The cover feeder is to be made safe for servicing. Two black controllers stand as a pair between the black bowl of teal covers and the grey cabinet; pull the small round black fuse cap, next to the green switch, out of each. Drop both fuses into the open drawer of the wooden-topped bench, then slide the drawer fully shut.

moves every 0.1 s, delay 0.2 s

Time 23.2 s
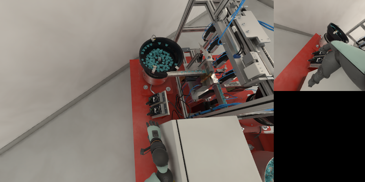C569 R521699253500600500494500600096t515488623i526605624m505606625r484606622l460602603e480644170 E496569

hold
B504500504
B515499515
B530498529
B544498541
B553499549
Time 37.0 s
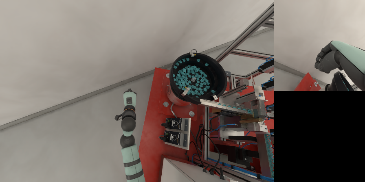C569 R487676313515584553482450585005t516536624i521558625m505556624r488543555l472541550e504649182 E496569

R470458496506492507500
R471458493506492507500
R472458491506492507500
R472458489506492507500
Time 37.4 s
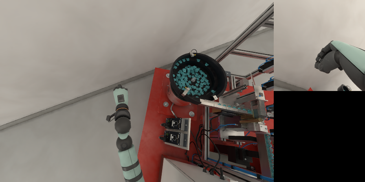C569 R473657312499579561478440577005t516536624i521558625m505556624r488543555l472541550e505649183 E496569

R473458486506492506500
R475459484505492506500
R478462484505492506500
R481466485505493505500
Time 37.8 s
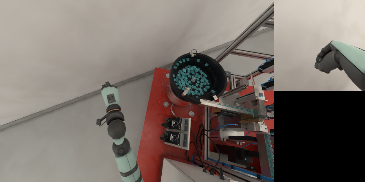C569 R460638308484572567476431568005t516536624i521558625m505556624r488543555l472541550e505649183 E496569

R485472486504494504500
R488479488503495503500
R493489493
hold
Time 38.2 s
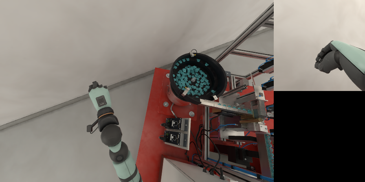C569 R451623301471566569474425561005t515536624i521558625m505556624r488543555l472541550e505649183 E496569

hold
hold
E507497
E529489
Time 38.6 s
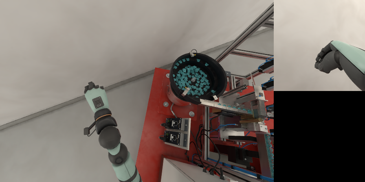C569 R449620299469565570474424559005t515536624i521558625m505556624r488543555l472541550e505649183 E496569

E560478
E594465
E620455
E637449
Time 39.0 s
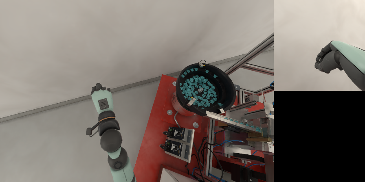C566 R459621305480565574484424563005t515536624i521558625m505556624r488543555l472541550e496649182 E505565

E640448
Rt499515495 E630451
E607459
E575472
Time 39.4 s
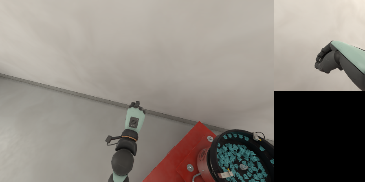C553 R505624313524565572521424561005t515536624i521558625m505556625r488543555l472541550e468653189 E538553

hold
hold
hold
hold
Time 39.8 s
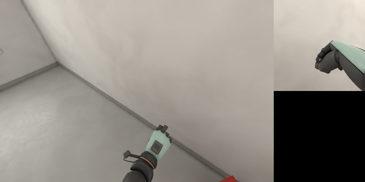C546 R530627305545565561539424552006t514536624i521557624m505556625r488543555l472541550e456655200 E557546

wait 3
Rt501510497i500497499m500493496 B499500501
B500501504
B500502510
B500503516
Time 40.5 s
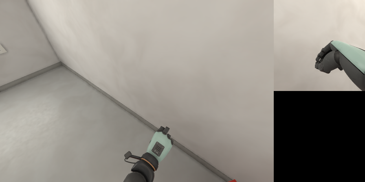C546 R531627305546565561540424551006t514536624i521557624m505556625r488543555l472541550e455655201 E557546

B501504522
B501505528
B501505533
B501506538
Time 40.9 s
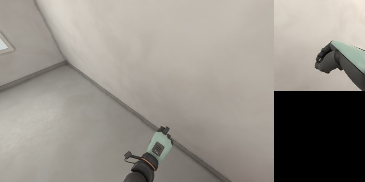C546 R531627305546565561540424551006t515536624i521558625m505556624r488543555l472541550e456655201 E557546

B501507543
B501508547
B501509552
B501510557
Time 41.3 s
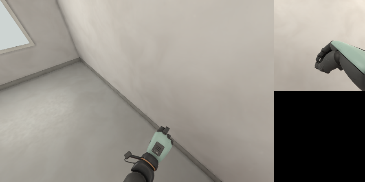C546 R531627305546565561540424551006t515536624i521558625m505556624r488543555l472541550e455655201 E557546

B501511561
B502511564
B502511568
B501512571
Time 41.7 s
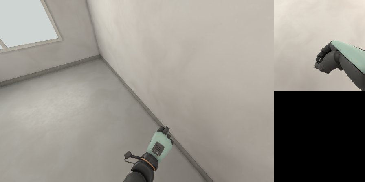C546 R531627305546565561540424551006t515536624i521558625m505556624r488543555l472541550e455655201 E557546

B501513574
B501514577
B502514579
B502514581
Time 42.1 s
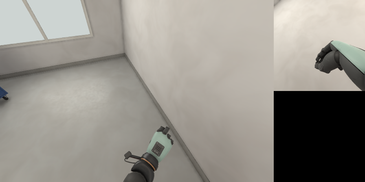C546 R531627305546565561540424551006t515536624i521558625m505556624r488543555l472541550e455655201 E557546

B501514582
B501514583
B501514584
B501514584
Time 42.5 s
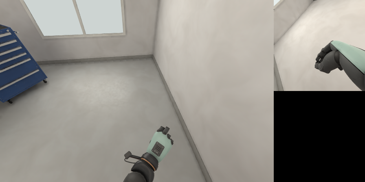C546 R531627305546565561540424551006t515536624i521558625m505556624r488543555l472541550e455655201 E557546

B500514584
B499513584
B498513583
B498513581
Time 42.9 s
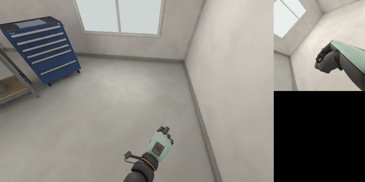C546 R531627305546565561540424551006t515536624i521558625m505556624r488543555l472541550e455655201 E557546

B499514579
Rt500512496i500496499m500492496 B500514577
Rt501513496i500495499m500491496 B500513575
Rt501515495i500494498m500491495 B501512572
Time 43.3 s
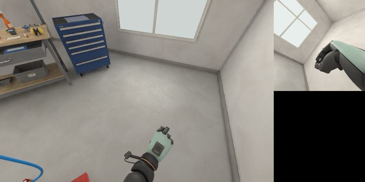C546 R531627305546565561540424551006t515536624i521558625m505556624r488543555l472541550e455655201 E557546

Rt501513496i500495499m500491496 B501512569
Rt501515495i500494498m500490495 B501511566
B501510563
R500500499t501513495m500491495 B502510558
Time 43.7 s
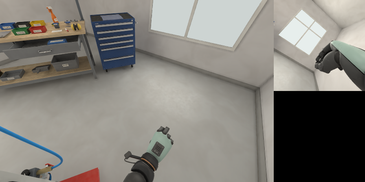C546 R531627305546565561540424551006t515536624i521558625m505556624r488543555l472541550e455655201 E557546

Rt501515495m500490495 B502510554
B501509549
Rt500513496i500495499m500491496 B501507544
Rt500511497i500496499m500492496 B501506540
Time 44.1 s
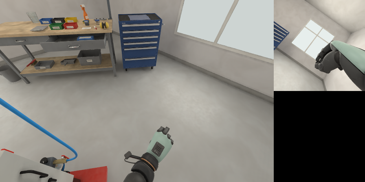C546 R531627305546565561540424551006t515536624i521558625m505556624r488543555l472541550e455655201 E557546

Rt501513496i500495498m500491495 B501506535
Rt500511496i500496498m500492496 B501505529
B500504523
B500503518
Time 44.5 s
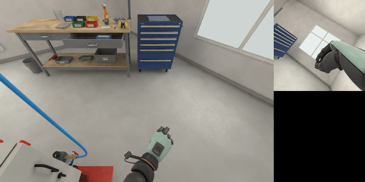C546 R531627305546565561540424551006t515536625i521558625m505556625r488543555l472541550e455655201 E557546

Rt500510497 B500502513
B500501507
hold
hold
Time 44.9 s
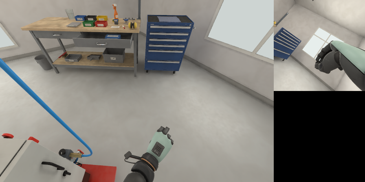C546 R531627305546565561540424551006t515536624i521558625m505556625r488543555l472541550e455655201 E557546

hold
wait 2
B501501501
B503504501
B506507502
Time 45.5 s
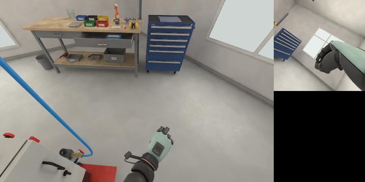C546 R531627305546565561540424551006t515536624i521558625m505556625r488543555l472541550e455655201 E557546

B509509504
B512512505
B515515505
B517518506
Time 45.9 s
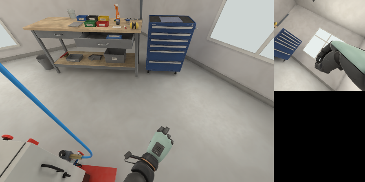C546 R531627305546565561540424551006t515536624i521558625m505556625r488543555l472541550e455655201 E557546

B519520508
B522522509
B524525509
B526528510
